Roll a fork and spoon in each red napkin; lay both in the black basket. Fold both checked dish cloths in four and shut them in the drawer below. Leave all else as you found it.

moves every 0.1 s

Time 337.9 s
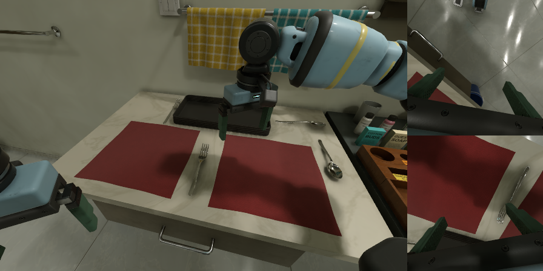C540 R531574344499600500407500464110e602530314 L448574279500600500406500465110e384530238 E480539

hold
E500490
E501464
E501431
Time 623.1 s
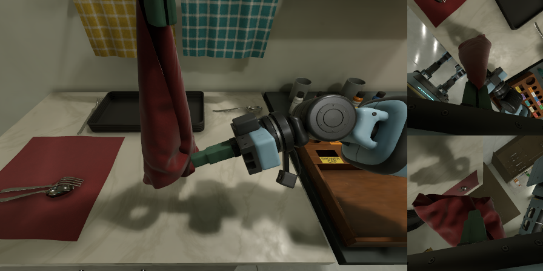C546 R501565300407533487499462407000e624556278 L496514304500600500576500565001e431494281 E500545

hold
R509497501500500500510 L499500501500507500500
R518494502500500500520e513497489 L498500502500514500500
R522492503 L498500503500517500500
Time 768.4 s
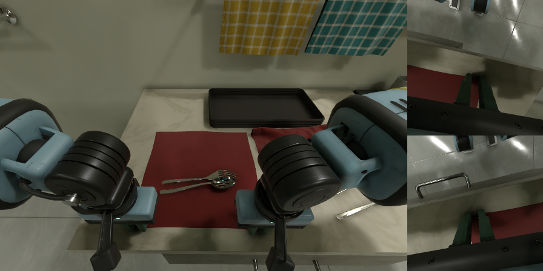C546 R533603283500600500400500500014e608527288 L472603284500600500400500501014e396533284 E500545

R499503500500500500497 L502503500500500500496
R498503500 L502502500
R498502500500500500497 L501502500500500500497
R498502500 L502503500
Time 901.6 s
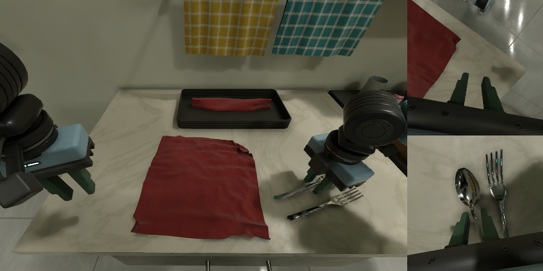C546 R574603308500600500526500404022e637536265 L451577291500600500406500466026e378523264 E500545

hold
hold
R500500500500500500478
hold
hold
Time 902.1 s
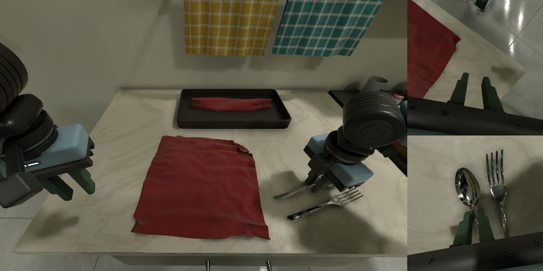C546 R574603308500600500526500404006e637536265 L451577291500600500406500466026e378523264 E500545

hold
hold
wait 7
R499492500
R498485500e499491499 Le500500500
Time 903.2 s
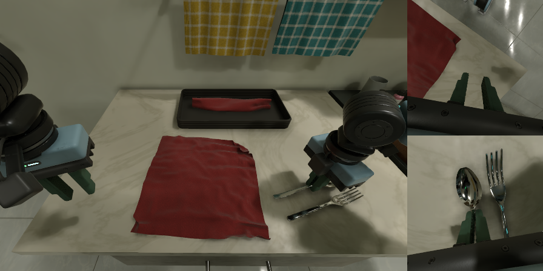C546 R573602308500600500526500404005e637536265 L451577291500600500406500466026e378523264 E500545

R492482499500501500500
R485483498500502500500
R483484499500502500500
R481485499500503500500
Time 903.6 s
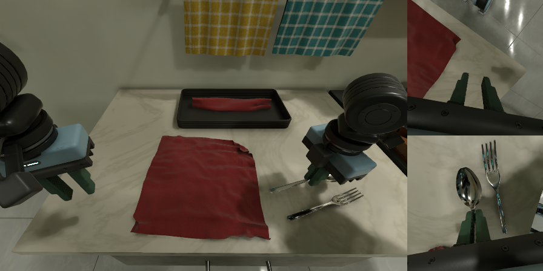C546 R568594307500600500524500403005e634532267 L451577291500600500406500466026e378523264 E500545

R473491498500504500500
R465497498500504500500e478490522
R461500498500505500500
R461500498500505501500
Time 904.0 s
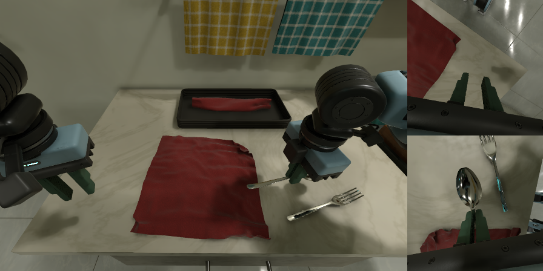C546 R554591307501600500517500402005e625528276 L451577291500600500406500466026e378523264 E500545

R461501497500505501500
R461501497500505500500
R461501498500505500500e468493520
R461500498500505500500
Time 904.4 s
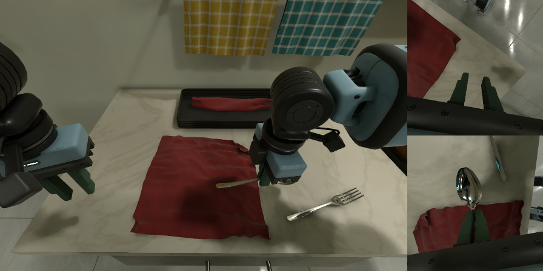C546 R537592305500600500510500400005e611526286 L451576291500600500406500466026e378523264 E500545

R461500498500505500500
R461500497500505501500
R462500498501505501500
R462501498501504500500e464498512
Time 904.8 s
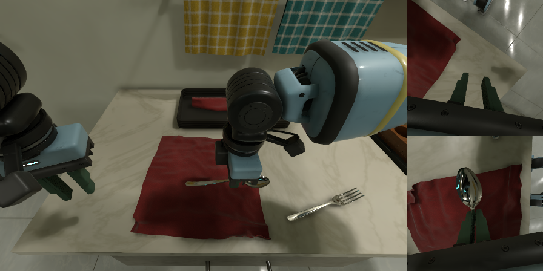C546 R520592304500600500502500400005e596525293 L451576291500600500406500466026e378523264 E500545

R470506498500503500500e469500509
R477511498e476504507
R481514498500502501500e481505505
R482513499500502501500e482506505 Le500499499
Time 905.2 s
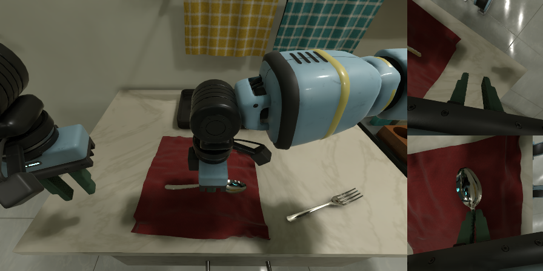C546 R509596303500600500498500400005e584526296 L451577291500600500406500466026e378523264 E500545

R489511499500501500500 L499500499
R496508500
R500510500
R500508500
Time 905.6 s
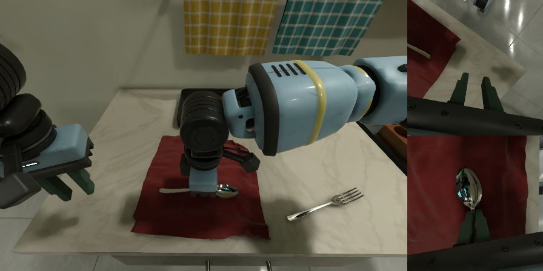C546 R506601303500600500498500400005e581529297 L451577290500600500406500466026e378523264 E500545

R500505500
R500502500
hold
hold
R501500500
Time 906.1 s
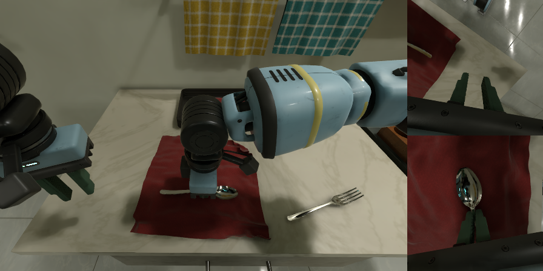C546 R506602303500600500497500400005e581530297 L451576290500600500406500466026e378523264 E500545

R503500500500500500510
R503500500500500500504
R501500500500500500505
hold
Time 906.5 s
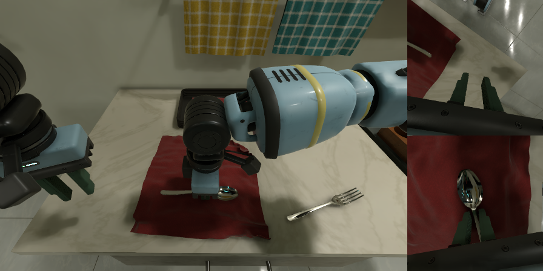C546 R507602303500600500498500400015e582530297 L451577290500600500406500466026e378523264 E500545

R500499500500500500503
R501493500
R501486500
R501483500
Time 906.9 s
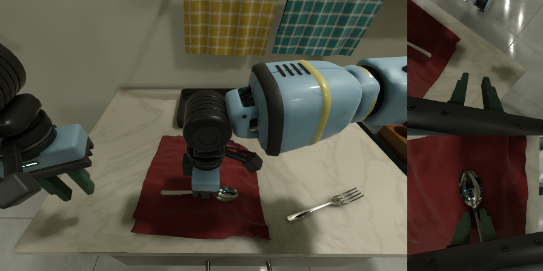C546 R507599303500600500497500400018e583528297 L451577290500600500406500466026e378523264 E500545

R501484500
R501490500
hold
hold
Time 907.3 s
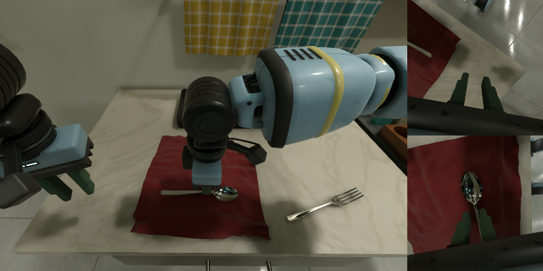C546 R507595303500600500498500400018e583526296 L451577290500600500406500466026e378523264 E500545

hold
R515497498500498500504
R531493496500496500506e530492491
R537491495500495500500 L501500500
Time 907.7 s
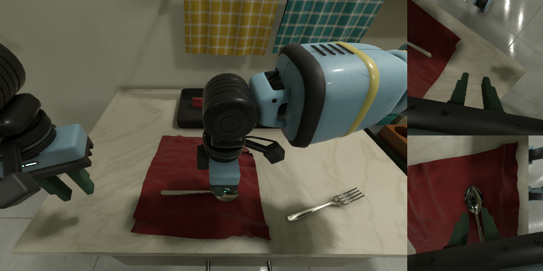C546 R516592302500600500501500400024e590524294 L451576290500600500406500466026e378522263 E500545

R537492495500495500500
R539496496500495500500
R542500496500494499500
R543502495499494499500e540503480
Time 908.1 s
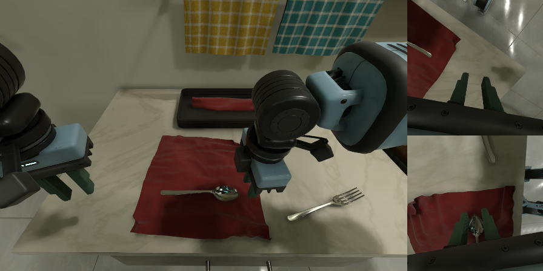C546 R533591300500600500510500400024e607525288 L451576290500600500406500466026e378523263 E500545

R543501495499495500500e538503477
R543501496500495500500e539505474
R544502496500495499500e537505472
R543501496500494499500
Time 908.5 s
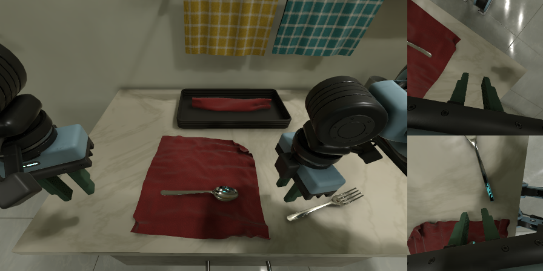C546 R552592298500600500518500402024e624527277 L451577290500600500406500466026e378523264 E500545

R543501496500494500500
R543501496500495500500
R542502496500495499500
R529505497500496499500
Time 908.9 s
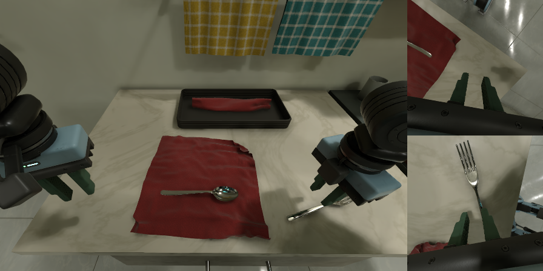C546 R570593297500600500526501403024e638532262 L451577290500600500406500466026e378523264 E500545

R517509498499497500500
R512511499499498500500
R510510500500498499500
R506506500
